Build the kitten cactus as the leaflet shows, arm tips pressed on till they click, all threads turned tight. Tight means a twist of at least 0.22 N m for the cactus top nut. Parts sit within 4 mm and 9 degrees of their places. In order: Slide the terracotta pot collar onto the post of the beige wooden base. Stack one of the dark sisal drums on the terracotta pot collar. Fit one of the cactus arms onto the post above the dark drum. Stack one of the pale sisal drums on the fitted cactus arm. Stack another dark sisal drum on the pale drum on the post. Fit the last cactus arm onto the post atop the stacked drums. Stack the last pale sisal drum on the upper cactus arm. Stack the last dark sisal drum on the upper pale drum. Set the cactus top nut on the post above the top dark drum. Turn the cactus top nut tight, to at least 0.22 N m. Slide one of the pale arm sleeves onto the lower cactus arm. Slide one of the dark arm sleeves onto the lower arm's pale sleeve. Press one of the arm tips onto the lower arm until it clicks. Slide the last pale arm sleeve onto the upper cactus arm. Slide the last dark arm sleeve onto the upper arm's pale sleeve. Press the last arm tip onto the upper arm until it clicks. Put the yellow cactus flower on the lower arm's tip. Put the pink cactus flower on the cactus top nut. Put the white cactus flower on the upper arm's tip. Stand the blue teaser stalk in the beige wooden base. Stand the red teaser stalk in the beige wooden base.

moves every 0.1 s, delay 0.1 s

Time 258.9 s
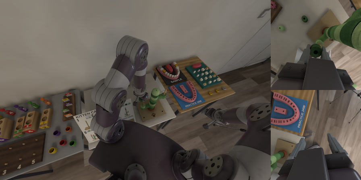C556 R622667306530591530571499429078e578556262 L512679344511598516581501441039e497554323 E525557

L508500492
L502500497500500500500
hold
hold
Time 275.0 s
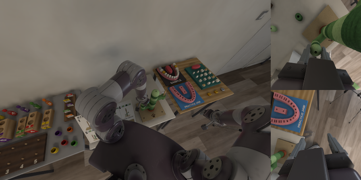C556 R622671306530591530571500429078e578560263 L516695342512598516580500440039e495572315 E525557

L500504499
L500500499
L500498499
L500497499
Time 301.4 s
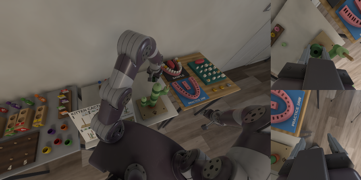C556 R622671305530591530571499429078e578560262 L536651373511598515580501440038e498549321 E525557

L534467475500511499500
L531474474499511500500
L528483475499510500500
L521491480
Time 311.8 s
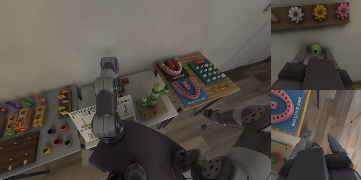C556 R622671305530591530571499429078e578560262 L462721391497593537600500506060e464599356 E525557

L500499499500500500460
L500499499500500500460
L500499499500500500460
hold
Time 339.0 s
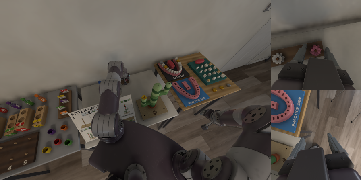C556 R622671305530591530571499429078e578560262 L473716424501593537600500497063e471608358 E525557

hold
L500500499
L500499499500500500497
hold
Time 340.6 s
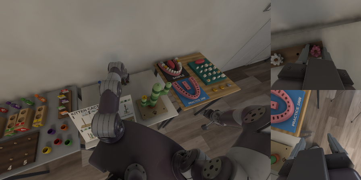C556 R622671305530591530571499429078e578560262 L473717425501593537600500497045e471610358 E525557

hold
L500499499500500500497
hold
hold
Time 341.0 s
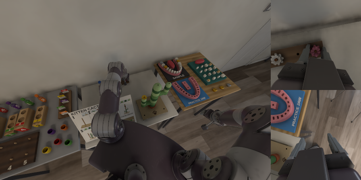C556 R622671305530591530571499429078e578560262 L473717425501593537600500497041e471610358 E525557

L500499499500500500497
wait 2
L500487499501500500497e500488502
L501474498
L508463495500501500500
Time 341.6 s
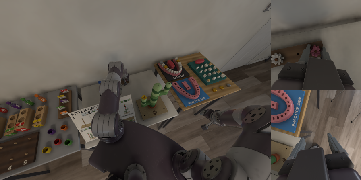C557 R622671305530591530571499429078e578560262 L473715424501593537600500497038e471608358 E525557

L517458491499503500500
L526457487500506500497
L533461484500507500500
L535463483499507500500
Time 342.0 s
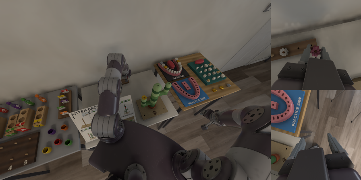C556 R622672305530591530571499429078e578560262 L479699421503592538600500492036e475591355 E525557

L536462482499508500500
L535462481499508500500
L535462480499508500500
L533464478499508500500
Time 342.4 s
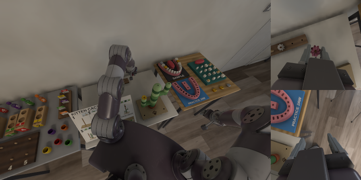C556 R622672305530591529571499429078e578560262 L494683414507593537598500481036e482575348 E525557

L531464476500508500500
L531463473500509499500
L529464471499509499500
L527464469499508500500
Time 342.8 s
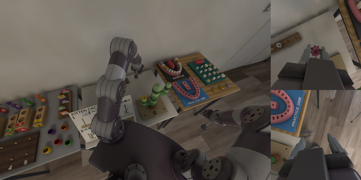C556 R622672305530591529571499429078e578560262 L508667404511592537595500470036e487562338 E525557

L525466467499508500500
L524466464499509500500
L522467463499509500500
L519468461499508500500
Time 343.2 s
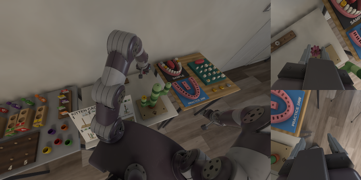C556 R622672305530591529571499429078e578560262 L519652391516593535591500458036e489550325 E525557

L518468459499509500500
L518468458499510500500
L517469459499510500500
L517471459499510500500
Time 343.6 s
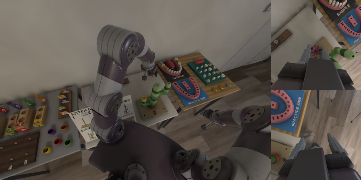C556 R622672305530591530571499429078e578560262 L527639374520593532585501447036e487540310 E525557

L518474458499511500500
L517479459499511499500
L515487463499510499500
L510498474499507500500
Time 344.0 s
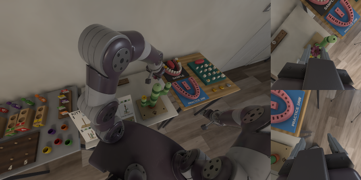C556 R622672306530591530571499429078e578560263 L534628357524593529576500435036e483534297 E525557

L505506487
L502506495
hold
hold
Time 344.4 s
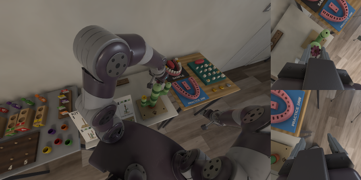C556 R622672306530591530571500429078e578560263 L537628350526593527572500430036e482534294 E525557

hold
hold
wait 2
L499500499
L500503499
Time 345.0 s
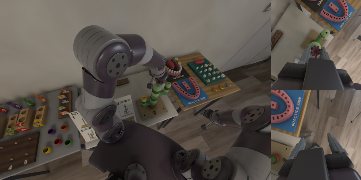C556 R622672306530591530571500429078e578560263 L537629350526593527572500430036e482534294 E525557

L500505500
L499505500
L499505500
L499505499
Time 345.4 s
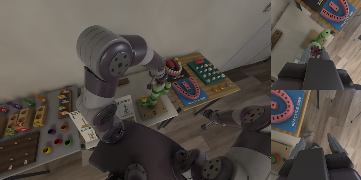C556 R622672306530591530571500429078e578560263 L537631350526593526572500430036e483534295 E525557

L499505499
L499505499
L499505499
L499505499
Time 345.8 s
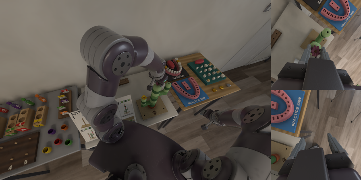C556 R622672306530591530571500429078e578560263 L537633350526593526572500430036e484535296 E525557

L499505499
L499503500
L499501500
hold
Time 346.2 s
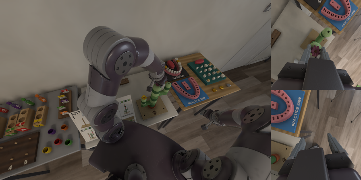C556 R622672306530591530571500429078e578560263 L537635350526593526572500430036e485536297 E525557

hold
L499500499500500500527
hold
hold
hold
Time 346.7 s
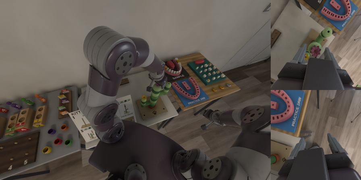C556 R622672306530591530571500429078e578560263 L537636350526593526572500430063e486536297 E525557

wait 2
L496487496
L491477491
L480477484500497500500
L469485482500493500500
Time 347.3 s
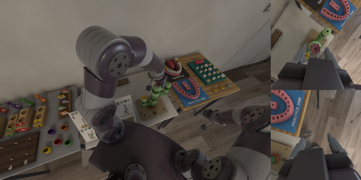C556 R622672305530591530571500429078e578560262 L535631348526593527572500430063e482534293 E525557

L461502493500488500500
L458519507500484500500
L461527518500482500500
L463529524500481501500
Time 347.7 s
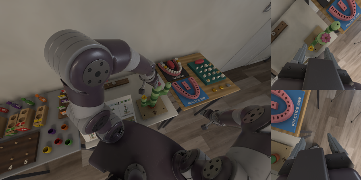C556 R622672306530591530571500429078e578560263 L521631346522593531582500443063e475532288 E525557

L465529526500480501500
L466529527500481501500
L465529529500481500500
L465529530501481500500e503519530
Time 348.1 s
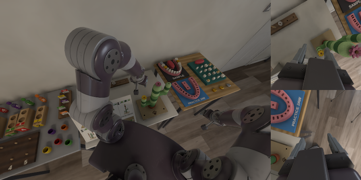C556 R622672306530591530571500429078e578560263 L506644356512593535595500468063e478536298 E525557

L464530531501481501500
L464529531501481501500
L464529530501481500500
L465530529501482500500
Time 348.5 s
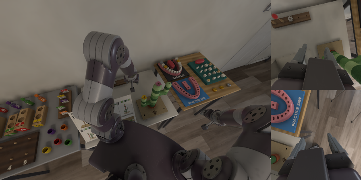C556 R622671305530591530571500429078e578559262 L492657369502593537600500495063e478545311 E525557

L465530530501483501500
L465530530501483501500
L465530529501484500500
L465530529501484500500
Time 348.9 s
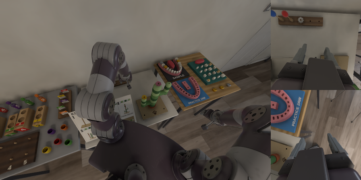C556 R622671305530591530571500429078e578560262 L477670382492593536598500521063e475559323 E525557

L465531530501485501500
L466531529501486501500
L466531529501486500500
L466531528501486500500
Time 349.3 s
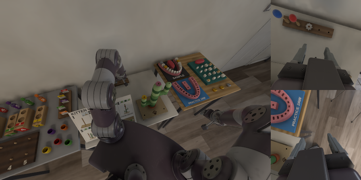C556 R622671305530591530571500429078e578560262 L463684395484593533591500542063e471574336 E525557

L467532528501487500500
L469534527501487500500
L472533524501489501500
L477530520501491501500
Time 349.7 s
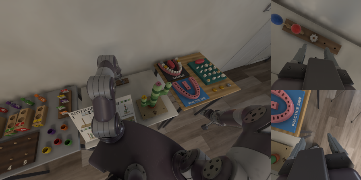C556 R622671305530591530571500429078e578559262 L449699407478593529581500559063e464590347 E525557

L484524514
L491516507
L496507502
L499501500501500500500
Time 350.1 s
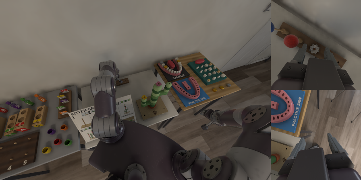C557 R622671305530591530571499429078e578559262 L442710414475593528576501565063e461604351 E525557

hold
hold
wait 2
L501499499
hold
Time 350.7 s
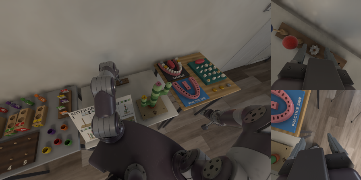C556 R622671305530591530571499429078e578559262 L442710414475593528576500565063e461604352 E525557

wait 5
L500500499
L500503498
L500504498
L499504498
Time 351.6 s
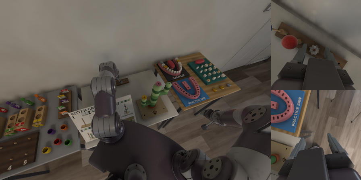C556 R622671305530591530571499429078e578559262 L442711414475593528576500565063e461605352 E525557

L499504498
L500504498
L500504498
L500505499
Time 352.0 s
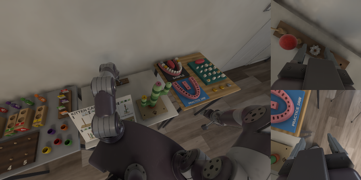C556 R622671305530591530571499429078e578559262 L441713413476593528576500565063e461607352 E525557

L500505499
L500504499
L500504499
hold
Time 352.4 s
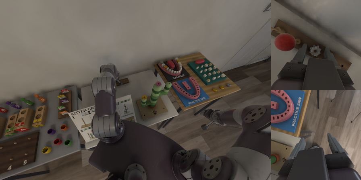C556 R622671305530591530571499429078e578559262 L441716413475593528576500565063e461609352 E525557

L500500499
L500499499500499500497
hold
hold
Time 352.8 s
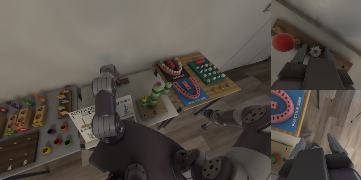C556 R622671305530591530571499429078e578559262 L441717413475593528575500566061e461610352 E525557

L500499499501500500497
hold
L500498499500500500497
hold
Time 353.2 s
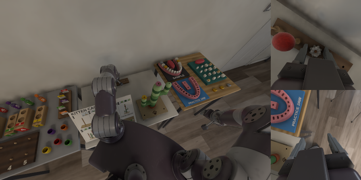C556 R622671305530591530571499429078e578559262 L441717413475593528575500566057e461610352 E525557

L501499499500500500497
hold
L500499500500500500497
hold
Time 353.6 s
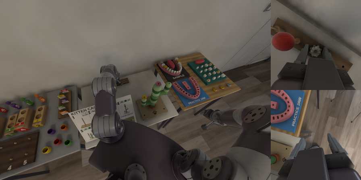C556 R622671305530591530571499429078e578559262 L442717413475593528575500566051e461610352 E525557

L500498499500500500497
hold
L500499499500501500497
hold
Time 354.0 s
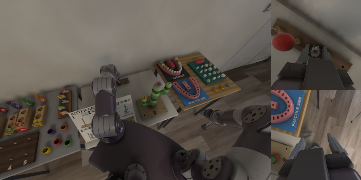C556 R622671305530591530571499429078e578559262 L442717413475593528575500566045e461610352 E525557

L500499499500500500497
hold
hold
L500499499500500500497
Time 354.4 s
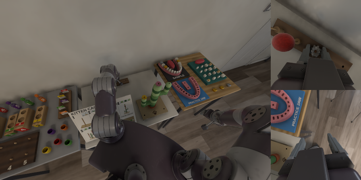C556 R622671305530591530571499429078e578559262 L441717413475593528575500566040e461610352 E525557

hold
hold
L500487499501500500497
L501472497
L506459492500503500500
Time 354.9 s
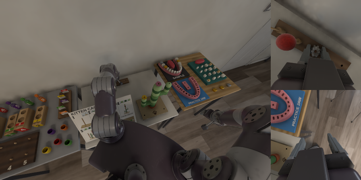C557 R622671305530591529571499429078e578560262 L442713413475593529575500566038e461608351 E525557

L512452487499506500500
L517450482499508500497e508447485
L521453478500509500500
L525455476500511500500
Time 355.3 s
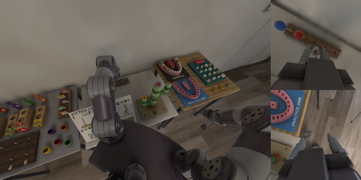C556 R622672305530591529571499429078e578561262 L447694408478593531581500558036e463590347 E525557

L528457476499512500500
L531459477499513500500
L536461478499514500500
L539464478499515500500
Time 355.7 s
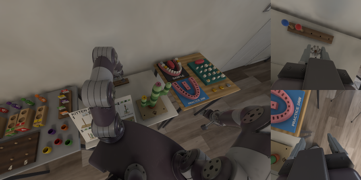C556 R622672305530591529571499429078e578561262 L460676398484592535591500542036e468570336 E525557

L542466479499516500500
L545470480499517500500
L547472481499518499500
L549475482499519499500
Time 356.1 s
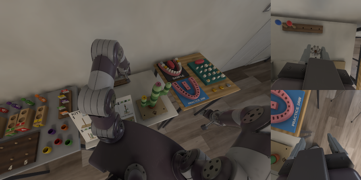C556 R622672305530591530571499429078e578561262 L478662390492592537598501519036e475557325 E525557

L551478483499520500500
L551480483499520500500
L551480483500519499500
L551479483500519499500
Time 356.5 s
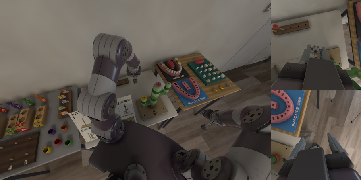C556 R622672305530591529571499429078e578561262 L499653383503593538600501491036e481549317 E525557

L551479483499520499500
L552480482499520499500
L552480482500520499500
L551480481500520499500
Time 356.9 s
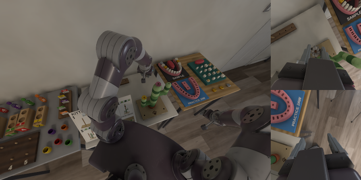C556 R622672305530591530571499429078e578561262 L521644376513593535593501463036e486544311 E525557

L551481479499520499500
L551482477499520499500
L550483475500519499500
L544488473500518499500
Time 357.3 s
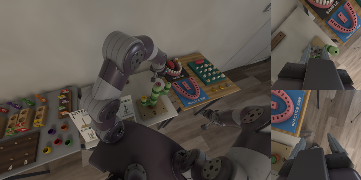C556 R622672305530591530571499429078e578561262 L543636368523593530579501438036e491543307 E525557

L538491473500516499500
L528495478499510499500
L517498485
L508499492
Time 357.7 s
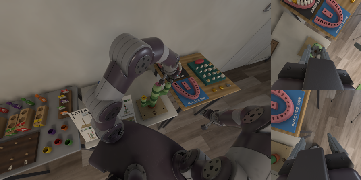C556 R622672306530591530571500429078e578561263 L557634358528593525566500425036e496543305 E525557

L501499497500501500500
hold
L499499499
L499499499500500499500
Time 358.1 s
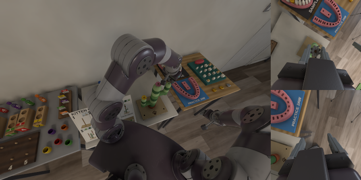C556 R622672305530591530571500429078e578561262 L558634357528593524565500424036e497543304 E525557

hold
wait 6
L498499499
hold
L498499499
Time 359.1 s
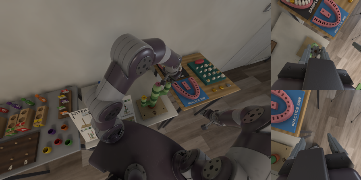C556 R622672306530591530571500429078e578561262 L558634357529593524565500424036e497543304 E525557

hold
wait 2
L499502499
L499504499
L499505499
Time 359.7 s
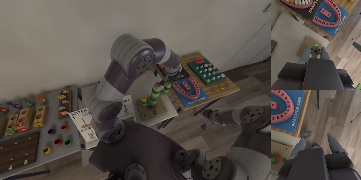C556 R622672306530591530571500429078e578561262 L558634357529593524566500424036e497543304 E525557

L499505499
L499504500
L499504500
L499505499
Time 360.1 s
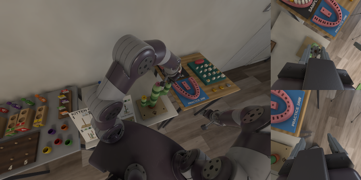C556 R622672306530591530571500429078e578561262 L558637357529593524565500424036e498544305 E525557

L499505499
L499504499
L499504499
L499505499
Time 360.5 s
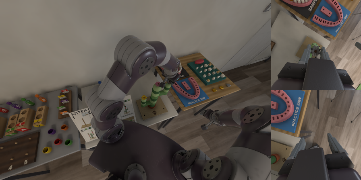C556 R622672305530591530571500429078e578561262 L558639357529593524566500424036e498545305 E525557

hold
hold
hold
L499500499500500500527
hold
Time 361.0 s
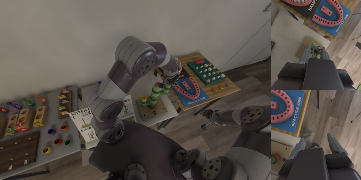C556 R622672305530591530571500429078e578561262 L558641357529593524566500424036e499545306 E525557

hold
hold
hold
hold
L495487496
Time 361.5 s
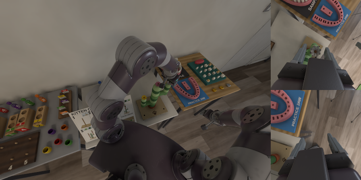C556 R622672305530591530571500429078e578561262 L558641357528593524566500424063e499546306 E525557

L491475494
L485464496
L479462502500501500497
L469478514500498500500
